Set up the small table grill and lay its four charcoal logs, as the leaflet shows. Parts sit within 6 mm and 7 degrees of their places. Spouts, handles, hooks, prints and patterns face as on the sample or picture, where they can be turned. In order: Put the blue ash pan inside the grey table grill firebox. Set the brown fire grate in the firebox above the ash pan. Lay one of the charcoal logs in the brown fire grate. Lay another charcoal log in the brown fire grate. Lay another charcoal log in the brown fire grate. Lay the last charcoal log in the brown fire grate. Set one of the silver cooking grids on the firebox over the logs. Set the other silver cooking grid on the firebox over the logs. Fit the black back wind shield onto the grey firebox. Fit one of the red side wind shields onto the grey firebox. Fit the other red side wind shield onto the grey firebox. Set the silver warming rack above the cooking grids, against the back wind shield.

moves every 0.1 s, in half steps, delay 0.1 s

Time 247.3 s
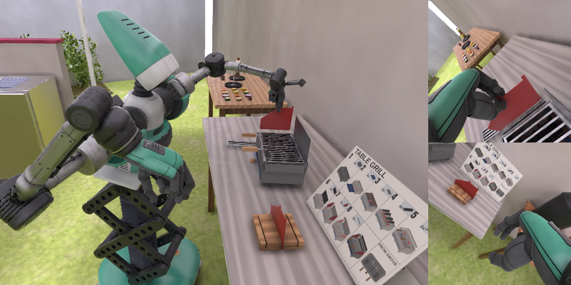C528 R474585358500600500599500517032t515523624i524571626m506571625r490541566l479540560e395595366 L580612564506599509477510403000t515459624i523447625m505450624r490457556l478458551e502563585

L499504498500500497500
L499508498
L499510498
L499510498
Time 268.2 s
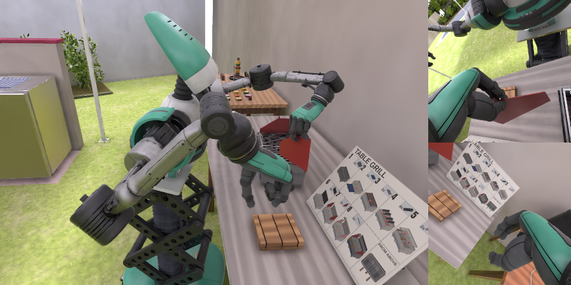C528 R526585358500600500596500528032t515523624i524571626m506571625r490541566l479540560e447595356 L573602469494600497587506549000t514459623i523449626m505448624r490457556l478458551e549567543

B502500581
B502500579
B502500577
B502500573
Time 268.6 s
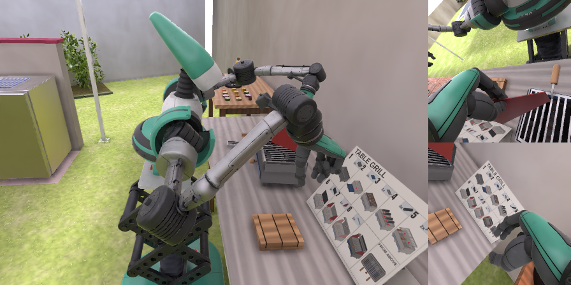C528 R556585378500600500586500551032t515523624i524571626m506571625r490541566l479540560e479595357 L574602498495600496572506569000t514459623i523449626m505448624r490457556l478458551e533567564

B502500568
B502501562
B502501555
B501500547
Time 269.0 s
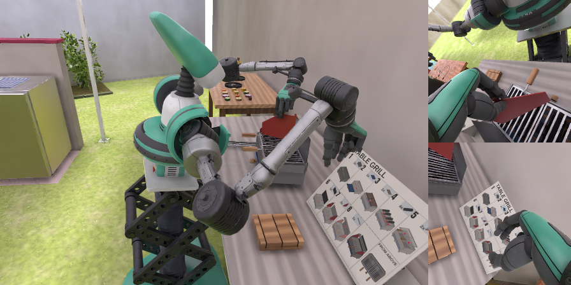C528 R577585401499600500574500567032t515523624i524571626m506571625r490541566l479540560e506595364 L570602521496600495556506582000t514459623i523449626m505448624r490457556l478458551e516567577

B501500540
B501500531
B501500522
B500500513
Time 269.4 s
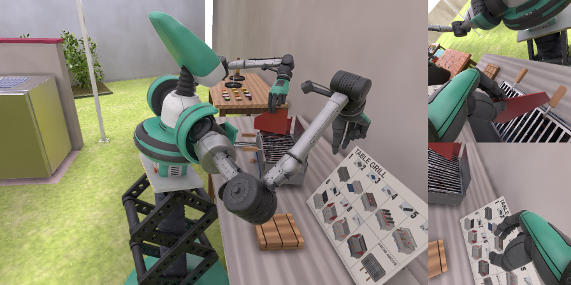C528 R586585416500600500565500576032t515523624i524571626m506571625r490541566l479540560e521595371 L565602535497600495546506589000t514459623i523449626m505448624r490457556l478458551e504567584

hold
Lt504467482i495521489
hold
hold
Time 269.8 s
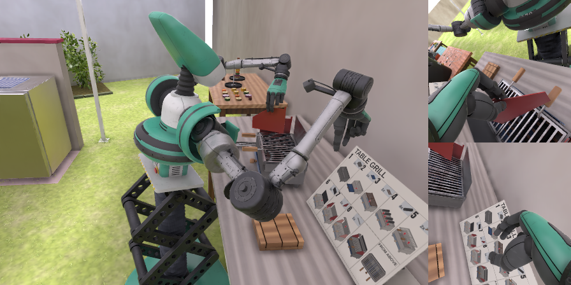C528 R588585419500600500563500578032t515523624i524571626m506571625r490541566l479540560e523595372 L564602537497600495544506590000t514459623i523449626m505448624r490457556l478458551e502567585

hold
L501498494500498500500
L502498483500496500500
L506496465498494501500
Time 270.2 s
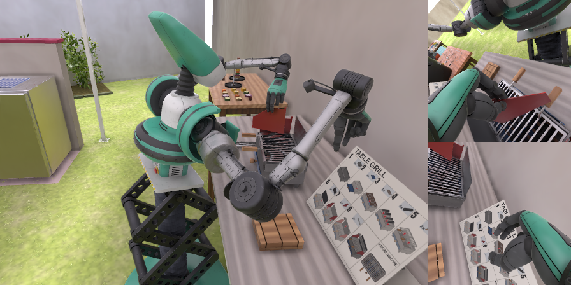C528 R588585419500600500563500578032t515523624i524571626m506571625r490541566l479540560e523595372 L564602537497600495543506590000t514459623i523449625m505448624r490457556l478458551e502567585

L511496449498490501500e517514487
Re501502502 L516496432498484501500e524526482
L520498418498480501500
L522496407497480502500
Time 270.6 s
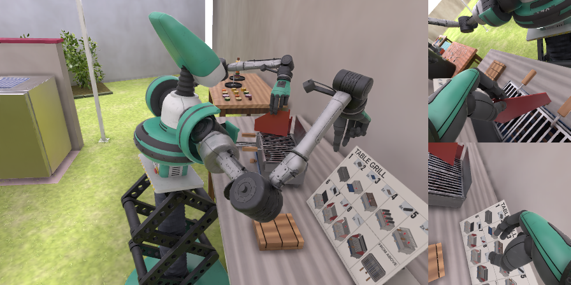C528 R588585419500600500563500577032t515523624i524571626m506571625r490541566l479540560e523595373 L566602526496600494536507593000t514459623i523449625m505448624r490457556l478458551e505570582

L520500401497478502500e531516461
L521504403497478502500e525510460
L520512408496478501500
L519520417497480500500
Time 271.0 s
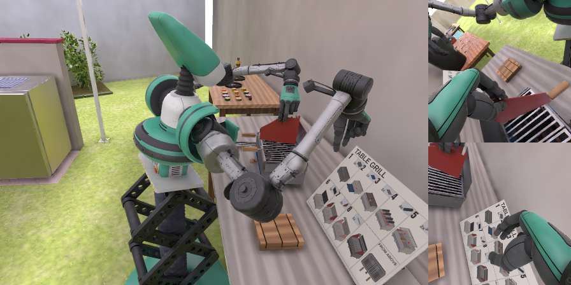C528 R588585419500600500563500577032t515523624i524571626m506571625r490541566l479540560e523595373 L571602506495599491521509597000t514459623i523449625m505448624r490457556l478458551e511572573

L515534428497484500500
L514534446497488500500
L511534461498490501500
L506526478e504504492
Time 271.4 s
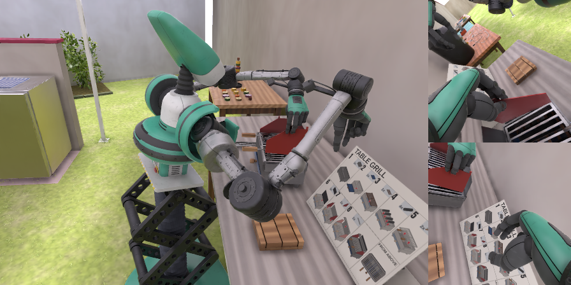C528 R588585419500600500563500578032t515523624i524571626m506571625r490541566l479540560e523595372 L574608490495599489509511599000t514459623i523450625m505448624r490457556l478458551e515574566

L503514488499496498500
L501506494
hold
hold
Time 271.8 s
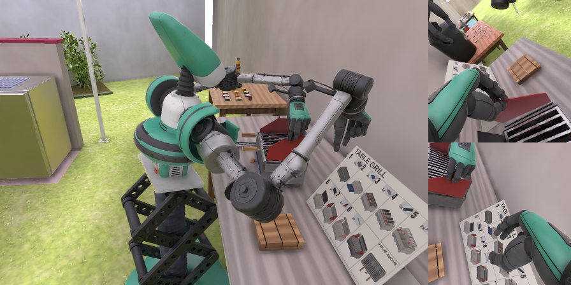C528 R588584419500600500563500577032t515523624i524571626m506571625r490541566l479540560e524596373 L575612486495599489505512599000t514459623i523450625m505448624r490457556l478458551e516575565

hold
hold
hold
L500498500500498500500
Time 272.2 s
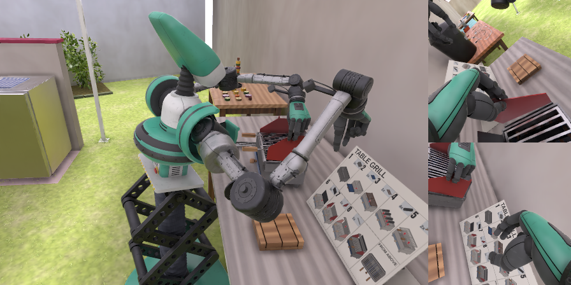C528 R588585419500600500563500578032t515523624i524571626m506571625r490541566l479540560e524595373 L575612486496599488505512599000t514459623i523450625m505448624r490457556l478458551e516575565

L500498500499496498500
L500496500497496500500
L498498501498496501500
L500498503500496500500
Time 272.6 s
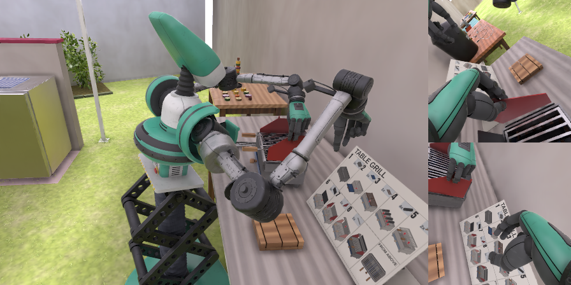C528 R588585419500600500563500578032t515523624i524571626m506571625r490541566l479540560e524595373 L575612486496599487503513599000t514459623i523450625m505448624r490457556l478458551e516575566

L501498502499496498500
hold
L499498498500498500500
hold
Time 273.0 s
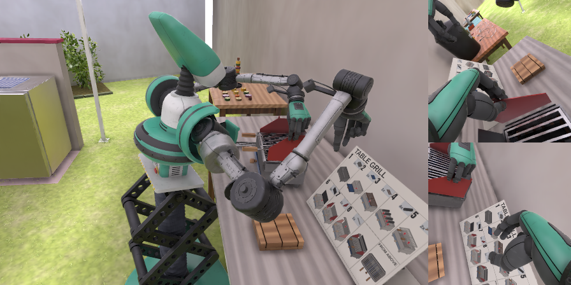C528 R588585419500600500563500578032t515523624i524571626m506571625r490541566l479540560e524595373 L576612486497599487501513599000t514459623i523450625m505448624r490457556l478458551e515575567

hold
hold
L498500501498500501500
L498504501
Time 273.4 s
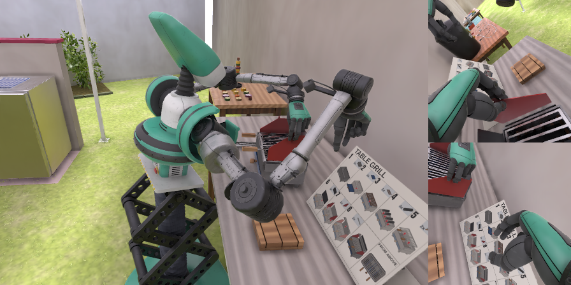C528 R588585419500600500563500578032t515523624i524571626m506571625r490541566l479540560e524595373 L576612486497599487500513599000t514459623i523450625m505448624r490457556l478458551e515575567

L500508500
L500510500499500498500
L500510500
L500508500
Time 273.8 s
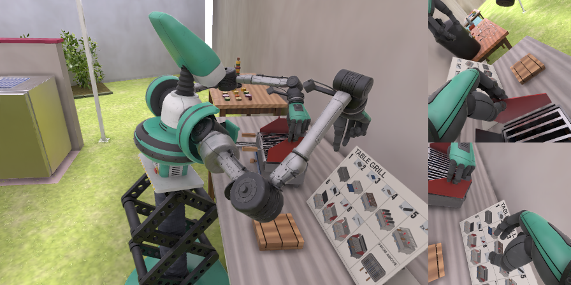C528 R588585419500600500563500578032t515523624i524571626m506571625r490541566l479540560e524595373 L576614486496599486500514599000t514459623i523450625m505448624r490457556l478458551e515576568

L500508503
L500508503
L499504506
L499500508m500513493
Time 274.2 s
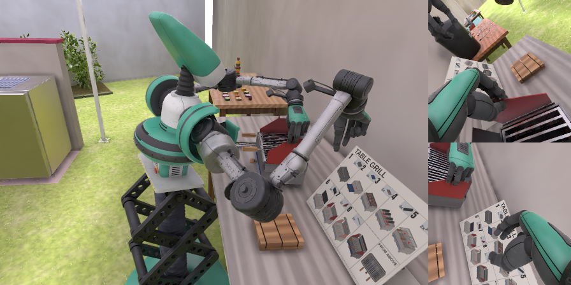C528 R588585419500600500563500578032t515523624i524571626m506571625r490541566l479540560e524595373 L576616486497599486500514599000t514459623i523450625m505448624r490457556l478458551e515577568

L500498510
L500498510
L499500508
L499504506
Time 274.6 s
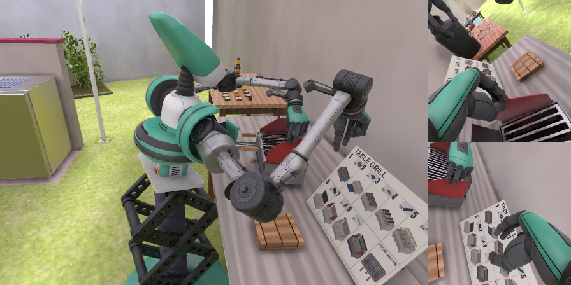C528 R588585419500600500563500578032t515523624i524571626m506571625r490541566l479540560e524595373 L576616488497599486500514599000t514459623i523450625m507448624r490457556l478458551e515578569

L500508503
L500510500
L500512500
L499510498e502500499
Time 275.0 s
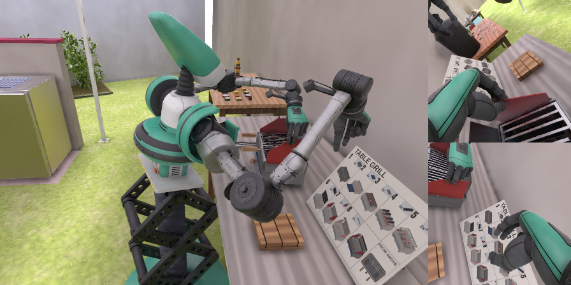C528 R588585419500600500563500578032t515523624i524571626m506571625r490541566l479540560e524595373 L576618489497599486500514599000t514459623i523450625m507448624r490457556l478458551e515579570

L498510497e502496496
L499508496
L499506496
L499510498
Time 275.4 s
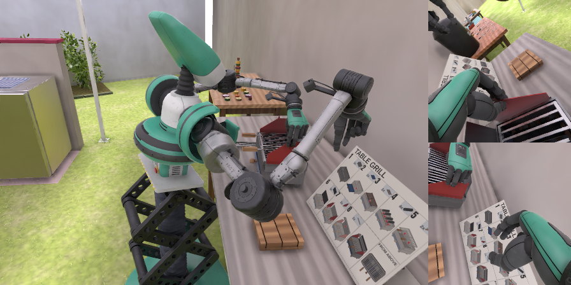C528 R588584419500600500563500578032t515523624i524571626m506571625r490541566l479540560e523595373 L576620488497599486500514599000t514459623i523450625m507448624r490457556l478458551e515579570

L498510501498500501500
L500510503
L500510503497502500500
L498508501
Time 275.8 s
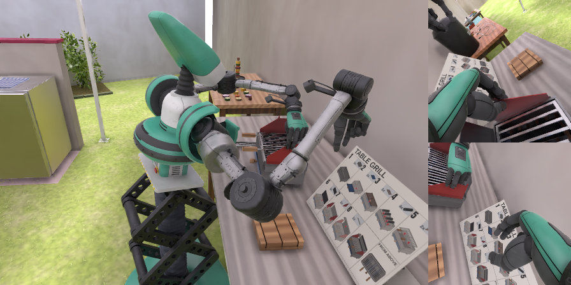C528 R588585419500600500563500578032t515523624i524571626m506571625r490541566l479540560e523595373 L576623488496599485499515599000t514459623i523450625m507448624r490457556l478458551e515581570

L498506501
hold
hold
hold
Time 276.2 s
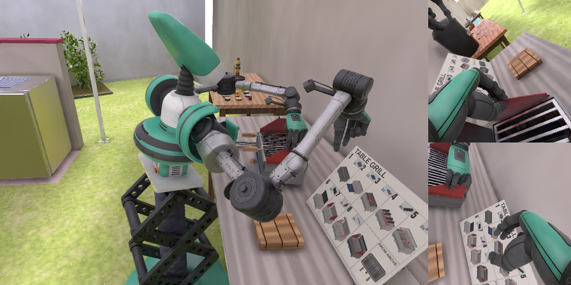C528 R588585419500600500563500578032t515523624i524571626m506571625r490541566l479540560e523595373 L576625488496599484500516599000t514459623i523450625m507448624r490457556l478458551e515582570

Lt503479491i497513494m498508496
Lt500496499i500502499m500502499
Lt500501500i500499500m500499500
Lt500501500i500498500m501498500
Lt500501500i500498500m500498500
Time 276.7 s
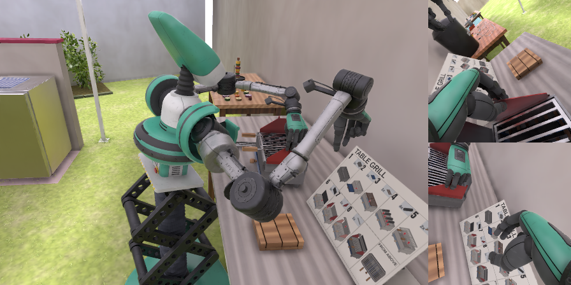C528 R588585419500600500563500578032t515523624i524571626m506571625r490541566l479540560e523595373 L576624489497599484500516599000t514461624i524448626m507447625r490457556l478458551e515582570

Lt500502500i500498500m500498500
L500500500500498500500t500507500i499491500m500493500r500502502l500501502
Lt500509500i499489500m500491500r500502504l500501503
Lt501506500r500502507l501503504
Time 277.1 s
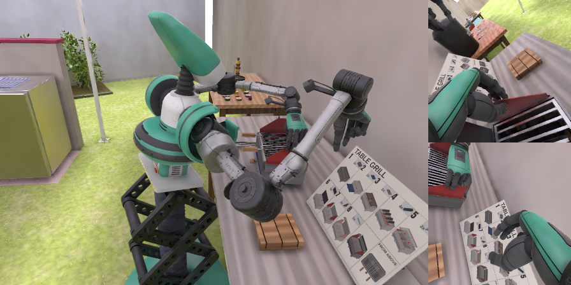C528 R588585419500600500563500578032t515523624i524571626m506571625r490541566l479540560e523595373 L576624488497599484500516599005t514464624i524445626m507444625r490457556l478459551e515582570

Li500496500l501501505
hold
Li501500500r500500502l500500503
L498498501r500500502
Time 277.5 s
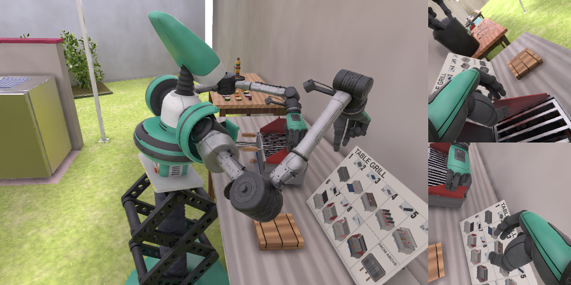C528 R588585419500600500563500578032t515523624i524571626m506571625r490541566l479540560e523595373 L576624488497599484500516599019t515470624i523436626m507436625r490459563l479461557e515582570

L498494501r500500502l500500502
L501488502
L501478504
L501466504
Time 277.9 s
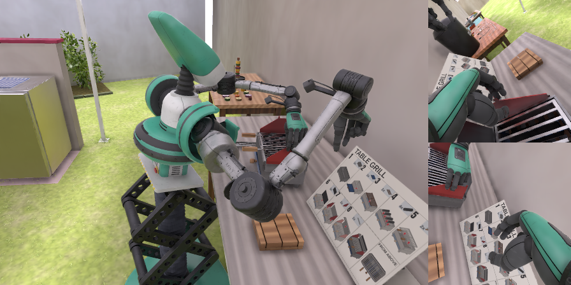C528 R588585419500600500563500578032t515523624i524571626m506571625r490541566l479540560e523595373 L576623489497599484499516599019t515470624i524436626m507436625r490459565l478461559e515581571

L501454507
L501454507e499474496
L499464506
L500478503
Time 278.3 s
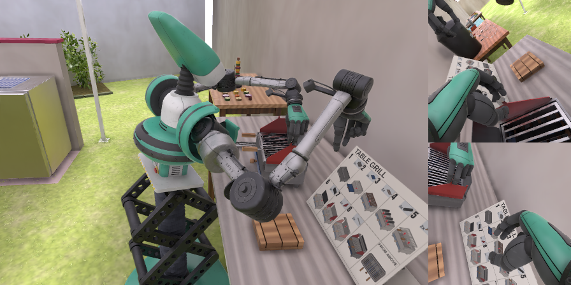C528 R588585419500600500563500578032t515523624i524571626m506571625r490541566l479540560e523595373 L576615490497599484499516599019t515470624i524436626m507436625r490459566l478461559e514578570

hold
L500496500
hold
hold
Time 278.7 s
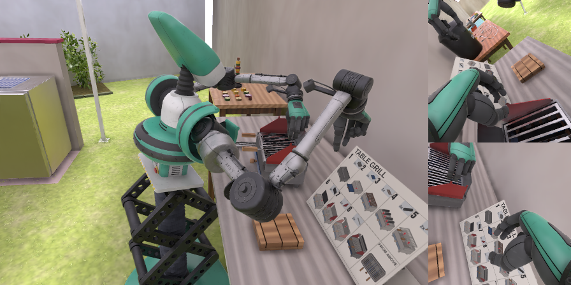C528 R588585419500600500563500578032t515523624i524571626m506571625r490541566l479540560e523595373 L576612491497599484499516599019t515470624i524436626m507436625r490459566l478461559e514576570

L498500507t500505501i500495500m499495501
L496500518t500511501i500489500m499489501
L494498535500502500500t500516500i500485500m500485500
L490498553t500518500i500483500m500483500
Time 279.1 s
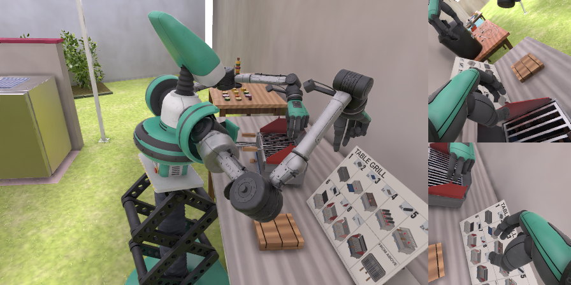C528 R588585419500600500563500578032t515523624i524571626m506571625r490541566l479540560e523595373 L576612492497599484499516599028t515474625i524431626m506431626r490459566l478461559e513576572

L488500573503502500500i500487500m500487500e475496542
L485500585504502499500t500508500
L484500593504502499500
L483504599504504499500
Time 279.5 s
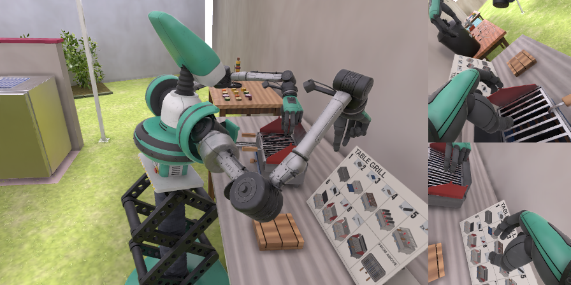C528 R588585419500600500563500578032t515523624i524571626m506571625r490541566l479540560e523595373 L574612507497599486501514599063t515492625i524414626m506414626r490459566l478461559e508576580

L481506600e463504547
L481508600503502500500e460500543
L483506599504502499500
L483506599504504499500
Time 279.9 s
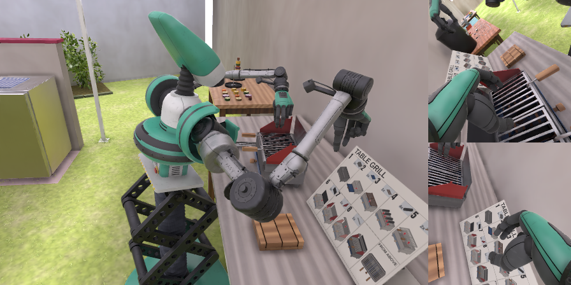C528 R588585419500600500563500578032t515523624i524571626m506571625r490541566l479540560e523595373 L570613528498599488503512599065t515493625i524413626m506414626r490459566l478461559e500578591

L483506599
L483506599504502499500e468504527
L483510599504502499500e470498523
L483512599506502501500e476502518
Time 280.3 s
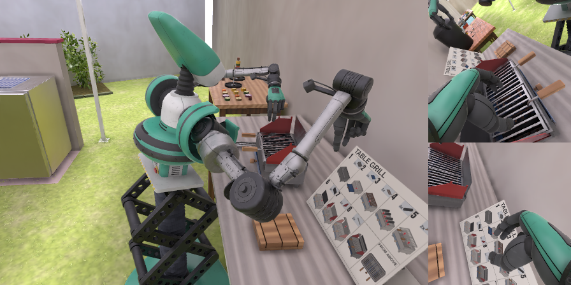C528 R588585419500600500563500578032t515523624i524571626m506571625r490541566l479540560e523595373 L566615550499599490505510599065t515493625i524413626m506413626r490459566l478461559e492580598

L483514596504504499500e477504516
L483524592
L485534582503502500500
L488548570
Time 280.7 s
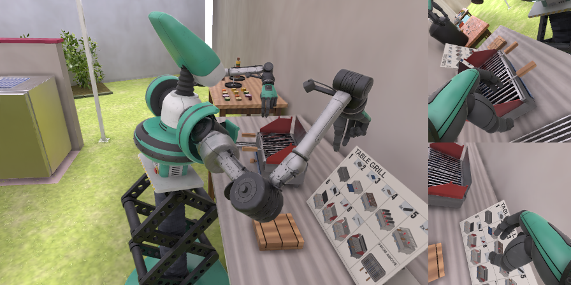C528 R588584419500600500563500578032t515523624i524571626m506571625r490541566l479540560e523595373 L563618571499600492507508599065t515493625i524413626m506413626r490459566l478461559e487581602

L492558552503502500500
L494568535
L496574518e495522504
L499578508502500499500
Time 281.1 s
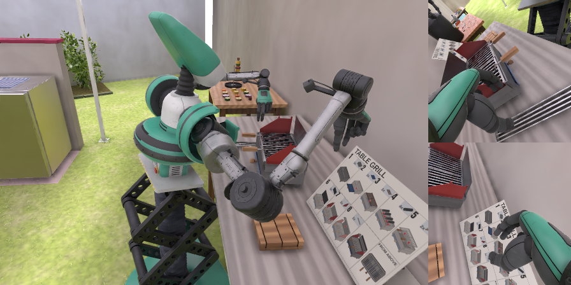C528 R588585419500600500563500578032t515523624i524571626m506571625r490541566l479540560e523595373 L561631583499600493508507599065t515493625i524413626m506413626r490459566l478461559e485587604

L500576503
L500574500
L500564500
L500550500
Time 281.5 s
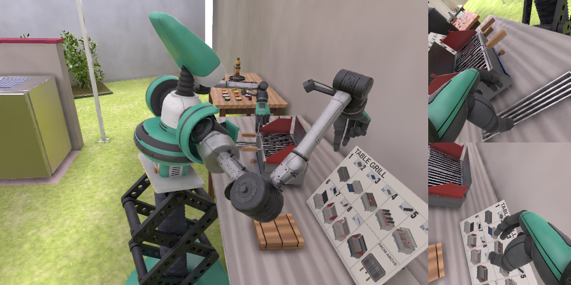C528 R588585419500600500563500578032t515523624i524571626m506571625r490541566l479540560e524596373 L561648584499600494508506599065t515493625i524413626m506413626r490459566l478461559e485593604

L500534500
L500520500e503502498
L500508500
hold
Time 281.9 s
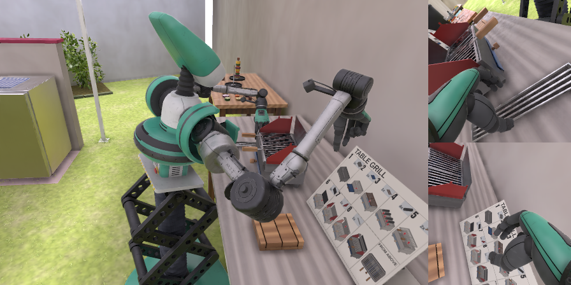C528 R588584419500600500563500578032t515523624i524571626m506571625r490541566l479540560e524595373 L561656584499600494508506599065t515493625i524413626m506413626r490459566l478461559e486596603

hold
L499508498
L499520498
L497534500503500500500
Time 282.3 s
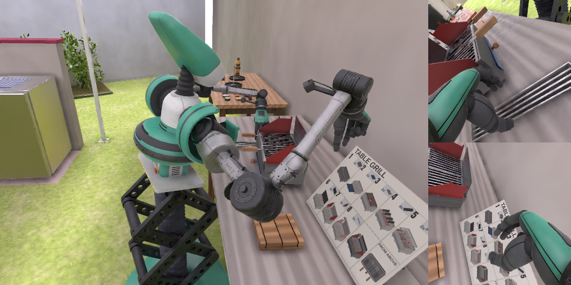C528 R588585419500600500563500578032t515523624i524571626m506571625r490541566l479540560e523595373 L561657584500600494508506599065t515493625i524413626m506413626r490459566l478461559e486596603

L497540500
L496540498
L499534498
L500528500
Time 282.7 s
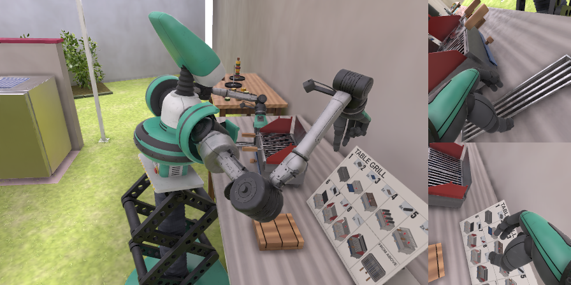C528 R588585419500600500563500578032t515523624i524571626m506571625r490541566l479540560e523595373 L560665584499600495508505600065t515493625i524413626m506413626r490459566l478461559e486600602

L500522500
L500514500
L500508500
hold
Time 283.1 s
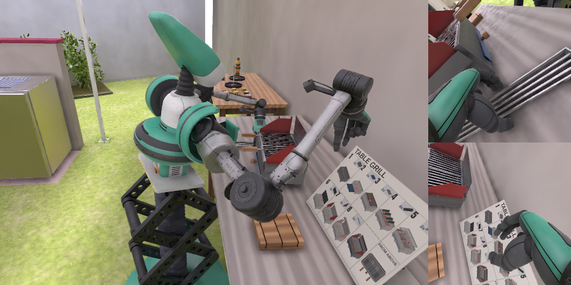C528 R588585419500600500563500578032t515523624i524571626m506571625r490541566l479540560e523595373 L560670584499600495508505600065t515493625i524413626m506413626r490459566l478461559e487602601

hold
hold
Lt500495500i500504500m500505500
L500500500
Lm500505500
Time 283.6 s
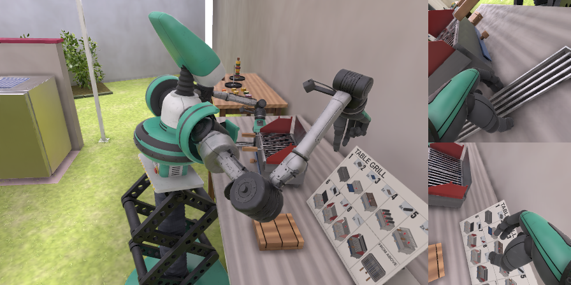C528 R588585419500600500563500578032t515523624i524571626m506571625r490541566l479540560e523595373 L560671584499600495508505600061t515491625i524415626m506416626r490459566l478461559e487602601

Lt500496500i500504500m500505500
Lt500496500i500505500m500506500
Lm500506500
Lt500496500i500505500m500506500
